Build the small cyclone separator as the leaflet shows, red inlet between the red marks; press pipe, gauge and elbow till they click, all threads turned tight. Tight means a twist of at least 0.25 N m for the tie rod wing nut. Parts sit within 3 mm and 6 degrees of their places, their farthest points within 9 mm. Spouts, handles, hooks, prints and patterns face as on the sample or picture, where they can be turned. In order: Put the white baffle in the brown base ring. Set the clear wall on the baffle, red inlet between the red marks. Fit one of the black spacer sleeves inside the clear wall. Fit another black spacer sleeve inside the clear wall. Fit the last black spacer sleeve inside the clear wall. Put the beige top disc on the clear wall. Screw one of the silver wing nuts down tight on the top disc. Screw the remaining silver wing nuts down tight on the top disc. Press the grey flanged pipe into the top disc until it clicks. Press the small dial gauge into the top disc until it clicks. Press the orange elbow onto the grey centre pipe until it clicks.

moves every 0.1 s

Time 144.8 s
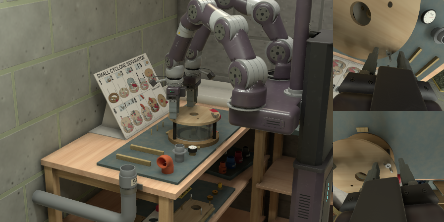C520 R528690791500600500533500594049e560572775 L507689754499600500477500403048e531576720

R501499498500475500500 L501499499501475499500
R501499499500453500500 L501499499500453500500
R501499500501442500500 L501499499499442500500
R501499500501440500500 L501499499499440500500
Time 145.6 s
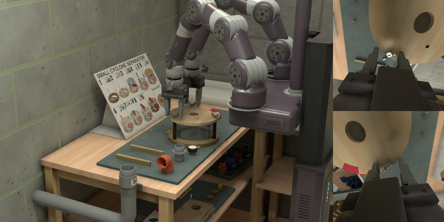C520 R528690791500600500409500541049e560571775 L507689754500600500595500469048e531576719

R501499499500441500500 L501499499500441499500
R501499499500441500500 L501499499500440499500
R501500499500440500500 L500499499499440500500
R501499499500444500500 L500499499499444500500
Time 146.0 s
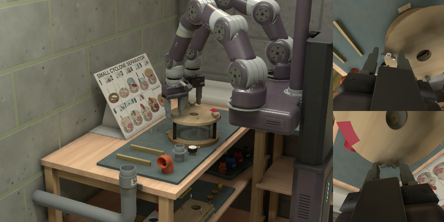C520 R528690790500600500411500455049e560571775 L507689754500600499584500554048e530576720

R501499499500465500500 L501499500500465500500
L501499499501487500500
hold
hold
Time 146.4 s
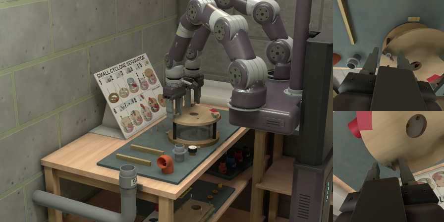C520 R528690790500600500429500430049e560571775 L507689754500600500563500578048e530576719

R500499499500500500460 L501500499500501500460
R500499499500500500460 L501500499500501500460
R501499499501500500460 L501499499500500500467
hold
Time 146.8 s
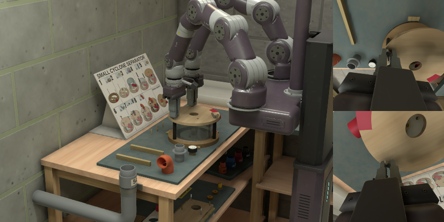C520 R528690790500600500429500430012e560571775 L507689754500600500563500578012e531576719

R501499499500504500500 L501499499500504500500
R501499499500525500500 L500499499500525500500
R501499499500547501500 L500499499500548500500
R501499499500557501500 L500499499500558500500
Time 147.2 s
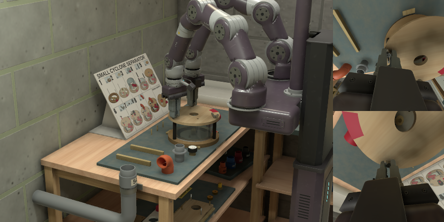C520 R528690790500600500409500460012e560571775 L507689754500600500586500550012e530576719

R501499499500559500500 L500499499500560501500
R501499499500560500500 L500499498501560501500
R501499499500560501500 L500499498501560500500
R500499499500560501500 L500499498500560500500
